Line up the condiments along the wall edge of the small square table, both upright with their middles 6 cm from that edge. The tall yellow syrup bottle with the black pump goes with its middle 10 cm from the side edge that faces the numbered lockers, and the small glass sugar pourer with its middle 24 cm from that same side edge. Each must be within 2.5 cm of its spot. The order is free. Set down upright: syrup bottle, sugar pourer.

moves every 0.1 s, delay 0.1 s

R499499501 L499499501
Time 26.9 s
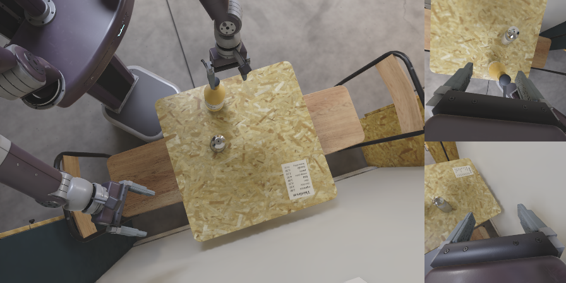C583 R461679220568566468490465407094e401586275 L515703318505594466405495471094e470600365

R502500506501499500500 L503498505500499500500
R507501513502498499500 L508497510500497499500
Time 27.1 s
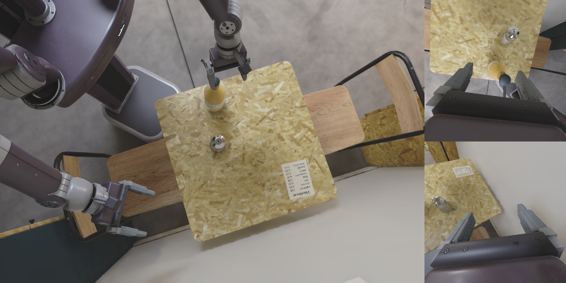C583 R461679220568567468490465407094e401586275 L515703318505594466405494471094e470600365

R514502522504496498500 L514496518499494499500
R521504532506495498500 L519495525499492499500
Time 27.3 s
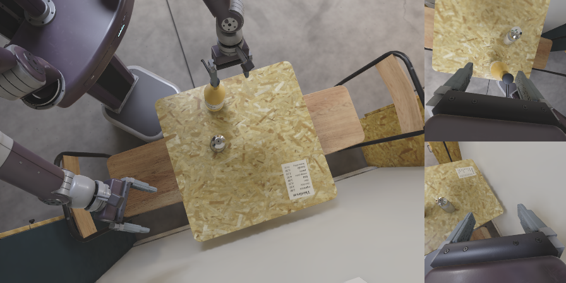C583 R463680223569566471492467406094e402586276 L518702320507594466406495468094e470600366

R524506539507494498500 L522494530499491499500
R526506542508493497500 L523492534499490498500
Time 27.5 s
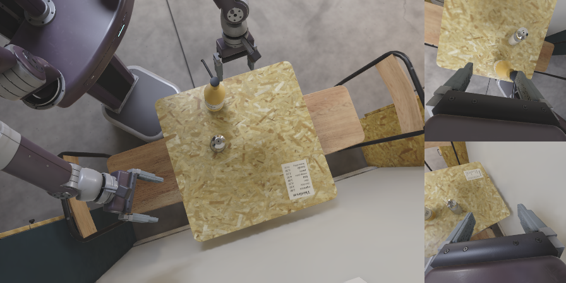C583 R468681231571567477495472404094e404586277 L522701326510593466408495462094e471599368

R526506544509492497500 L523492536500490498500
R526505544509492497500 L521493537500490498500
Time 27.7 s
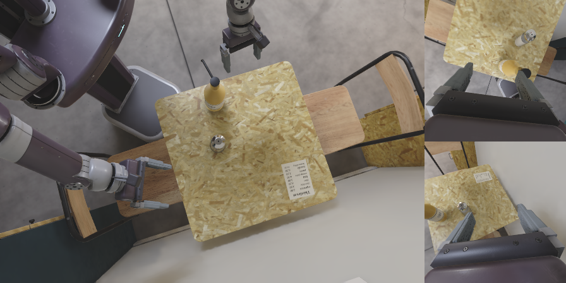C583 R475683240573567485500478402094e406587278 L528699334513593466411496455094e472599372

R525505544509492497500 L519493537500489498500
R525504544509492497500 L518492537500489498500
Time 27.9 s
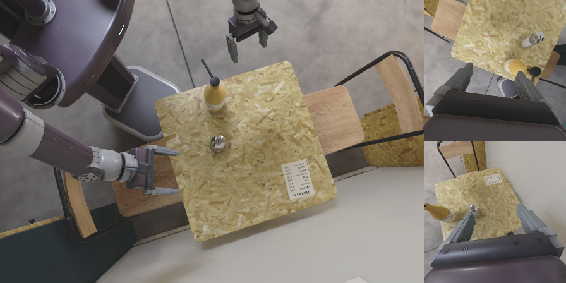C583 R480684249575566494505485401094e410588279 L532698342517593466415497448094e473598376

R524504543508492497500 L517492539500489498500
R522503541508492497500 L515492540500490498500
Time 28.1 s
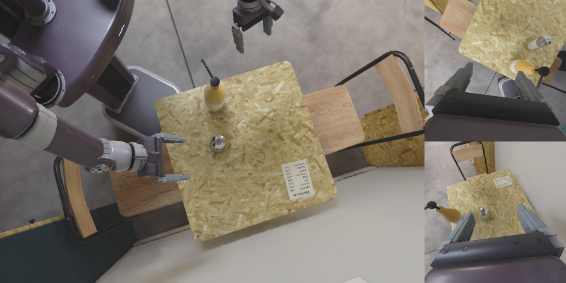C583 R486685259576565502511491401094e413589281 L537696350521592468419498441094e473597380

R518502535507493498500 L513492539500490498500
R512501526505495498500 L511493536501491498500
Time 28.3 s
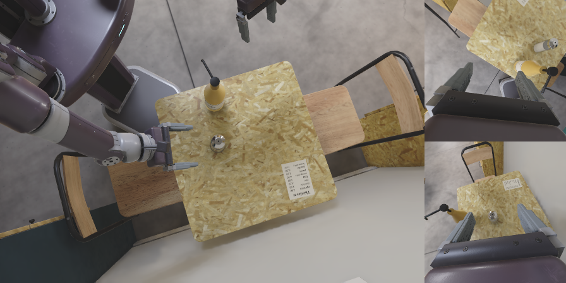C583 R491686268577563510516496401094e417590282 L540695359525592469424498435094e473596384

R506500515 L508494530501492498500
R501500505502499499500 L505495523500494499500
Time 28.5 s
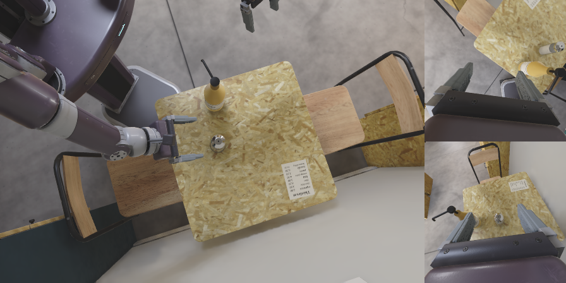C583 R493687273577562514519499402094e419591283 L543693367528592471428500430094e473596387

R499499500 L502497514500496500500
L500499505
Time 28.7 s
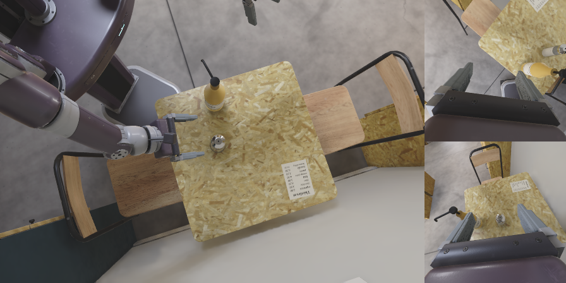C583 R493687273577562515519500402094e420591283 L544693371529591472431499427094e473595389

hold
hold
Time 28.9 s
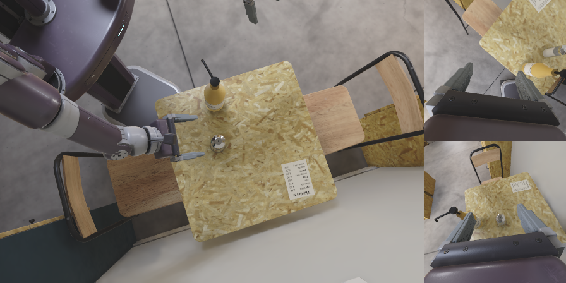C583 R494687273577561515520500402094e420591283 L544693372529591472432499427094e473595390

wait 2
L498498500
R498499500 L497498500
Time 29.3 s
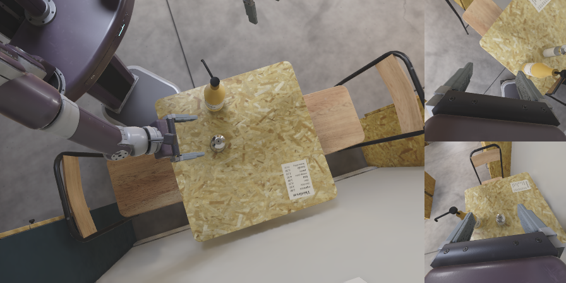C583 R494687273577561515520500402094e420591283 L544693372529591472432500427094e473595390

hold
R498498501
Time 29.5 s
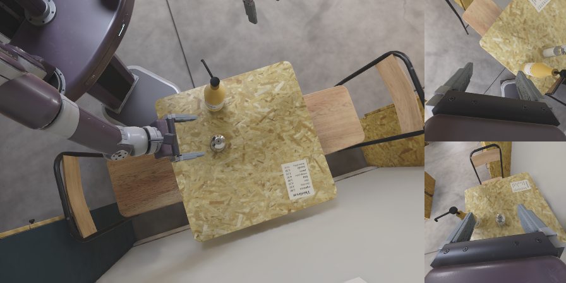C583 R493687273577561515520500402094e420591283 L543692372529591472432500427094e473595390

hold
R499499500
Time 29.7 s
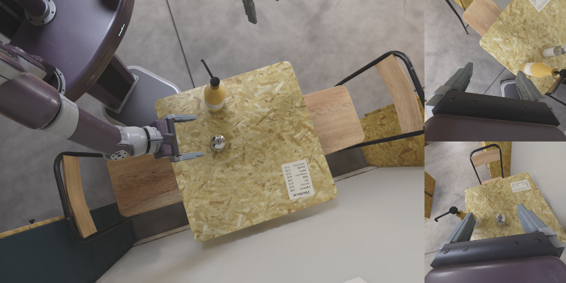C583 R493686273577561515520500402094e419591283 L543692372529591472432500427094e473595390

R499500500
R499503500e502502499 L499502500e499504500
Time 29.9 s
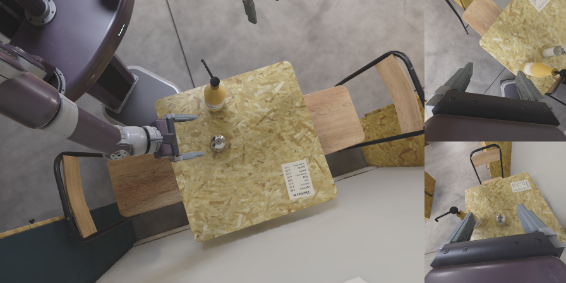C583 R493686273577561515520500402094e419591283 L543692372529591472432500427094e473595390

R499507500e502507499 L499507500e499509500
R498512500e500513500 L499511500e499513500
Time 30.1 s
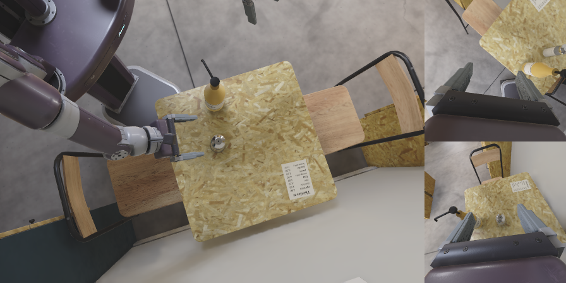C583 R493688273577562515520500402094e420591283 L543694372529591472432500427094e473596390

R499516500e500517500 L499516500e500517500
R499521500e502521499 L499521500e501520500
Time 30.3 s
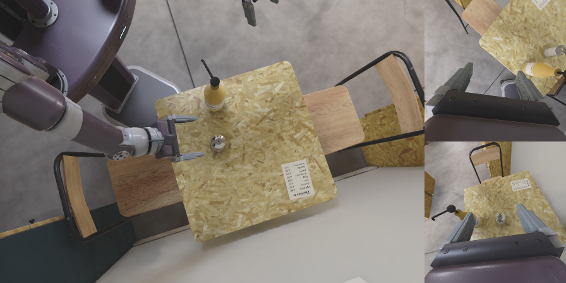C583 R493691273577562515520500402094e420594283 L543697372529591472432500427094e472599390

R499523500e503522498 L499523500e502522500
R499523500e502522499 L499522500e502521500
